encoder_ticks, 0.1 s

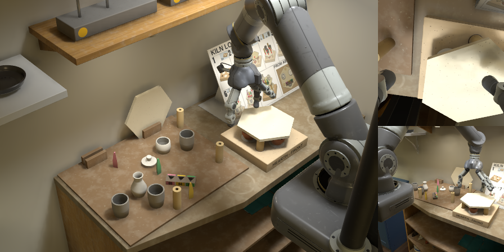R joints -1 38 -28 100 1 63 33, 549 -193 153, -13 1 -99, 9 -100 -2, 120, tips 0 -75 176, 30 124 157, 0 68 178, -30 125 157. Torso joints 857. Base. Camera -350 921 1163, 58 -55 -60, -69 -73 1
2039,2482,1731,3187,2055,2765,2426,120,0,-75,176,30,124,157,0,68,178,-30,125,157,857,0,0,2048

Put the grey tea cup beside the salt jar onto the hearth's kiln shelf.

2015,2476,1763,3201,2101,2692,2433,103,0,-68,176,30,124,157,0,56,178,-30,124,158,857,0,0,2048
